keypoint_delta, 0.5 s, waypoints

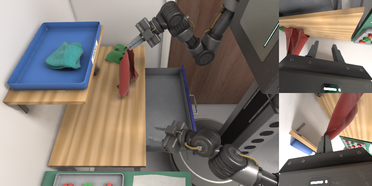R -51 497 639, -80 58 -17, 60 72 -36, 2. L 43 671 321, -74 53 42, -49 0 -87, 44. Base. Camera 1557, -2 79 61, 100 2 0

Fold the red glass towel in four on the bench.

R515468495495487491488485504 L500500500 B500500500
